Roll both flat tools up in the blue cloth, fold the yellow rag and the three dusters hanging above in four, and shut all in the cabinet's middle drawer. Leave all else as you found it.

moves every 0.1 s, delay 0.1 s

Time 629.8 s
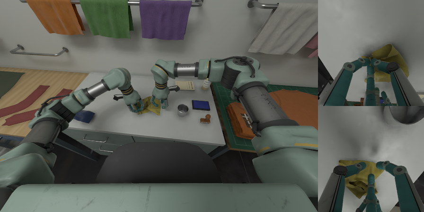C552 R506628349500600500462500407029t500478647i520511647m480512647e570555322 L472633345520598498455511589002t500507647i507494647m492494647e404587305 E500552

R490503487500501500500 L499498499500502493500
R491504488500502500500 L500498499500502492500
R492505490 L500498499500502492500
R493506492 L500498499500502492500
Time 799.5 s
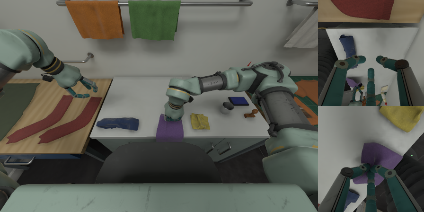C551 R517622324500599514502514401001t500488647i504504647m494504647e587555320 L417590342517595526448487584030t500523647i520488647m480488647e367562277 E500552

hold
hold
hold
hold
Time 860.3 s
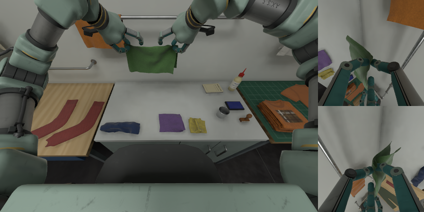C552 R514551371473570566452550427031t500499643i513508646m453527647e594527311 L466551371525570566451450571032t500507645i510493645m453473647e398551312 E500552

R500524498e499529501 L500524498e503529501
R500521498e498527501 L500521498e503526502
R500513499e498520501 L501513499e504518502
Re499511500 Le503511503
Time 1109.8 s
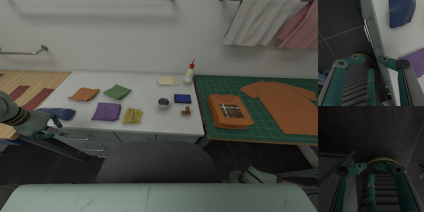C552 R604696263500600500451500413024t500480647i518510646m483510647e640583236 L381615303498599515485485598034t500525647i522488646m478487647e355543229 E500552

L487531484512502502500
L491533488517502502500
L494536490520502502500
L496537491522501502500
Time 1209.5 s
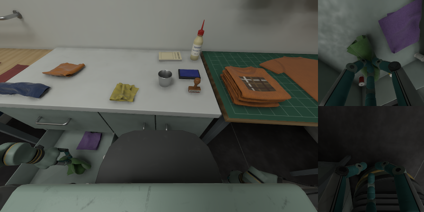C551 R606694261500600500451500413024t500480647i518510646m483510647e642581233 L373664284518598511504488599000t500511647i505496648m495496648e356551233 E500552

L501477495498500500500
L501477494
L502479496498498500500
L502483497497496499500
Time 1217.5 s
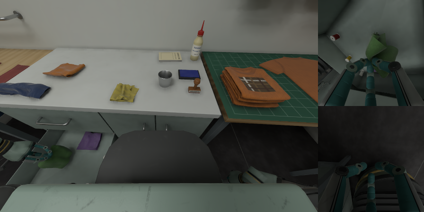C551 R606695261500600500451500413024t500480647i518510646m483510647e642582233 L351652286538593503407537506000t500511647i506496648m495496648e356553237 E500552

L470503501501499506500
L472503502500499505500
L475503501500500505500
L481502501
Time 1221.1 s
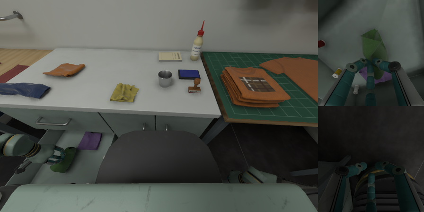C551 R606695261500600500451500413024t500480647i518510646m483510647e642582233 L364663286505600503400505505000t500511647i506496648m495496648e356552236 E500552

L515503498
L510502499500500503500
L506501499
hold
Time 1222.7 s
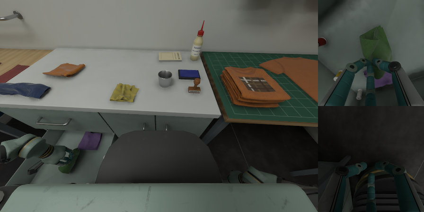C551 R606695261500600500451500413024t500480647i518510646m483510647e642582233 L374667285500600501400500505000t500511647i506496648m495496648e356556241 E500552

L518513498500500502500
L518514498
L518516497500500501500
L517516497500500501500
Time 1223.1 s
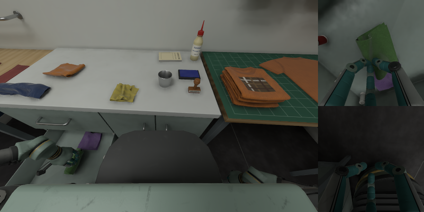C551 R606695261500600500451500413024t500480647i518510646m483510647e642582233 L380672285498600501400498505000t500511647i506496648m495496648e357560245 E500552

L516516498500500501500
L516516498500500501500
L515517498500500501500
L515516498
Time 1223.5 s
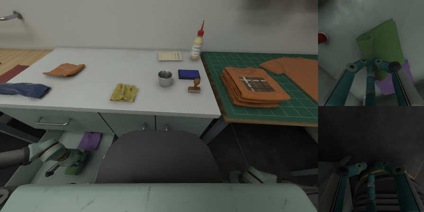C551 R606695261500600500451500413024t500480647i518510646m483510647e642582233 L384677284497600501400497505000t500511647i506496648m495496648e358564248 E500552

L513515498
L511512499e504510512
L508509499
hold
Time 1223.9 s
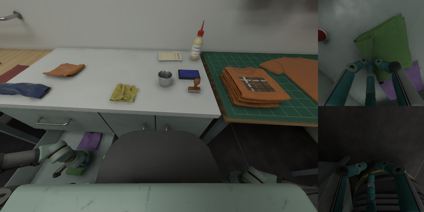C551 R606695261500600500451500413024t500480647i518510646m483510647e642582233 L389682283496600500400496505000t500511647i506496648m495496648e359569252 E500552

hold
L501500499
hold
hold
hold
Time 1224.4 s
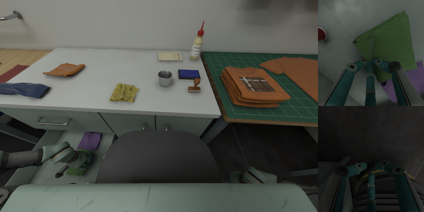C551 R606695261500600500451500413024t500480647i518510646m483510647e642582233 L390683283496600501400496505000t500511647i506496648m495496647e360569253 E500552

Lt500484491i480512485m518512485
L502499500t500495495i493504493m505505493
L503498499t500507498i509496498m490496498
L504498499t500511500i514493500m485493500
L504498499500500499500t500512501i516491501m484492501
L505498500t500506501i509495501m491495501
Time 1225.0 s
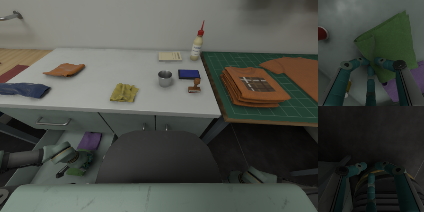C551 R606695261500600500451500413024t500480647i518510646m483510647e642582233 L391683283497600500400497505025t500522646i517490646m483490646e360570253 E500552

L505498500m497498500
L505498499
L505498499t500499500
L505498499
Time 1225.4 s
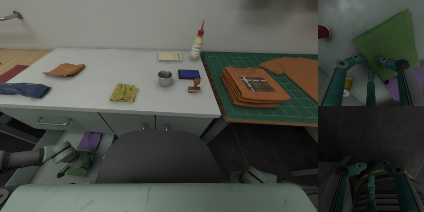C551 R606695261500600500451500413024t500480647i518510646m483510647e642582233 L392683283497600500400497505031t500524647i520488647m480488646e360570253 E500552

L504498499500500499500
L503498499
hold
L501499500
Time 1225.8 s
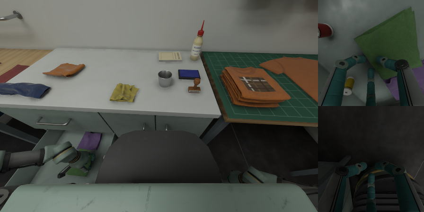C551 R606695261500600500451500413024t500480647i518510646m483510647e642582233 L394683283498600500400498505030t500523647i520488647m480488646e360570253 E500552

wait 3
L501493499500501499500
L501486499500502498500
L501475499500504497500
L501467499500507495500
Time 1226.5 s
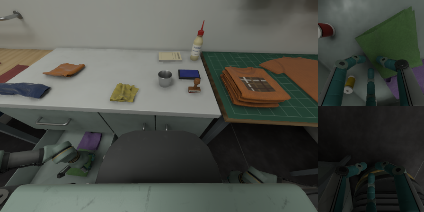C551 R606695261500600500451500413024t500480647i518510646m483510647e642582233 L394680283499600500400499506030t500523647i520488647m480488646e359568252 E500552

L500462499501511494500
L498461499502515494500
L495463499503518494500
L492465500503519494500
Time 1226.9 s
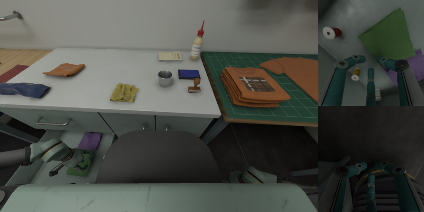C551 R606695261500600500451500413024t500480647i518510646m483510647e642582233 L394669283505600501402505519030t500523647i520488647m480488646e357559244 E500552

L490466500503520494500
L488467500503520495500
L488468500504520495500
L489469500504520496500
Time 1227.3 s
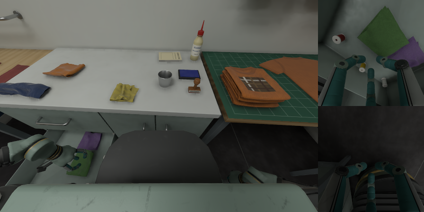C551 R606695261500600500451500413024t500480647i518510646m483510647e642582233 L391658283511599503409509540030t500523647i520488647m480488646e356552236 E500552

L489469501505520496500
L489469501505521497500
L488470501505521497500
L488471502505520497500
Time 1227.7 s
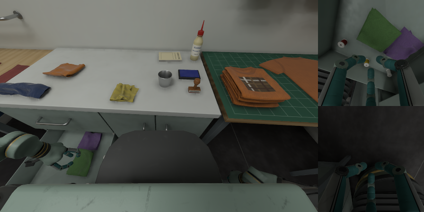C551 R606695261500600500451500413024t500480647i518510646m483510647e642582233 L387648284516599505420510560030t500523647i520488647m480488646e356546229 E500552

L489473502505519497500e502490481
L489475503505517498500
L491480502504514498500
L493486501502510499500
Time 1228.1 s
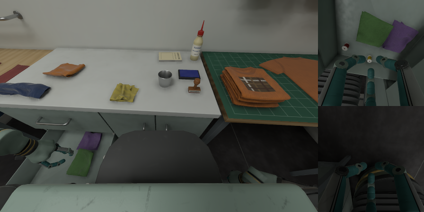C551 R606695261500600500451500413024t500480647i518510646m483510647e642582233 L383640285520598507435508575030t500523647i520488647m480488646e357543223 E500552

L496491500501506499500
hold
hold
hold
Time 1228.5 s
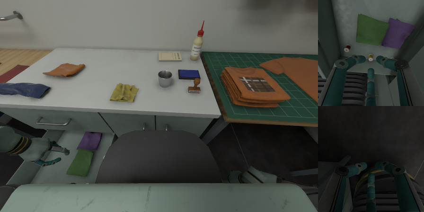C551 R606695261500600500451500413024t500480647i518510646m483510647e642582233 L382638285521598506440508580030t500523647i520488647m480488646e357542223 E500552

hold
L501495501t500491500i493504500m506504500
L501490502t500488500i490506500m510506500
L502481503500498501500t500494500i490505500m510506500
L503473505500497501500t500496500i495503500m504502500
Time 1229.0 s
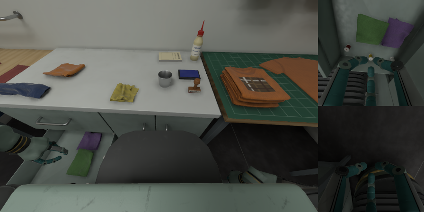C551 R606695261500600500451500413024t500480647i518510646m483510647e642582233 L382636285521598506440508580014t500514647i514492647m486492647e357542222 E500552

L504464507499496501500t500498499i498501499m502501499
L505457508499496500500t500493497i494504496m506503496
L507452509499495500500t500498499i497502499m502501499
L509449509499494501500t500496498i494504497m505503497
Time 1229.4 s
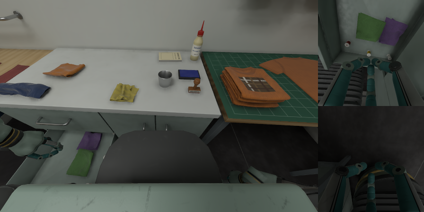C551 R606695261500600500451500413024t500480647i518510646m483510647e642582233 L383625288520598506437508577002t500509645i508496645m492495644e358540221 E500552

L511446509498492501500t500494497i491505495m508505496e500500499
L512445508498491502500m509505496
L514444508497490502500t500500501i499500500m500500501
L515445507497490502500t500503502i504498502m497498503
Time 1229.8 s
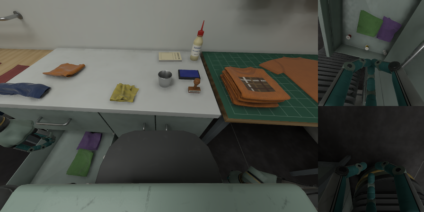C551 R606695261500600500451500413024t500480647i518510646m483510647e642582233 L387605291517598506429508570000t500508645i506497645m493496645e358539220 E500552

L517446507497490502500m497498502
L519448507498490501500
L522452509498489501500
L523456511498489502500
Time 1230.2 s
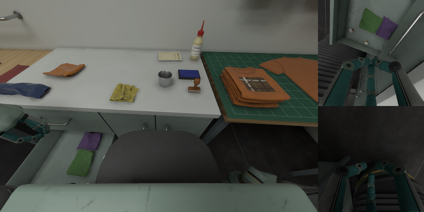C551 R606695261500600500451500413024t500480647i518510646m483510647e642582233 L392590294515599506422508562005t500510646i509495646m491495646e357540224 E500552

L526460516497488502500
L530462520497487503500
Re500500501 L534464524497486502500e507523583
Re500500501 L539466526498486502500e514512584
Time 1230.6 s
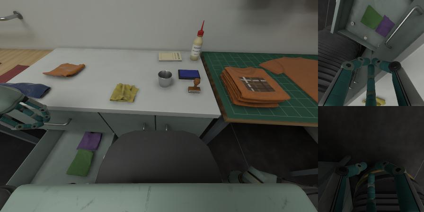C551 R606695261500600500451500413024t500480647i518510646m483510647e642582233 L402576300511599505413507549006t500511646i510495646m490495647e357548248 E500552

Re500500501 L542470528498486502500e519496578
L543474530498487503500e523485571
L543481530497487503500e525480563
L542487530497488503500e526481556
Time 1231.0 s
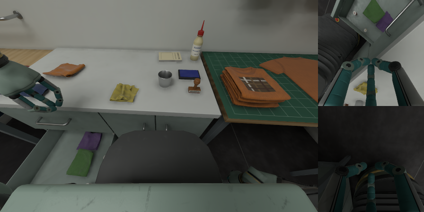C551 R606695261500600500451500413024t500480647i518510646m483510647e642582233 L413568309508600504407506537006t500511646i510495646m490495647e361547266 E500552

L543492529498488502500e529483552
L544494530498489502500e530482548
L545496530498490501500e533483546
L546496531498490501500e535480543
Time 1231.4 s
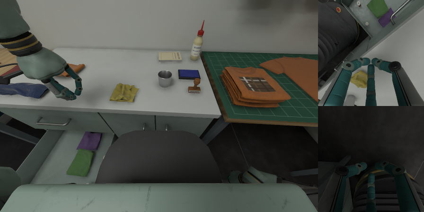C551 R606695260500600500451500413024t500480647i518510646m483510647e642582233 L427565319505600502403505524006t500511646i510495646m490495647e370541284 E500552

L545497530499490501500e536483540
L544498529499490501500
L540501525499492501500
L535504523500493501500
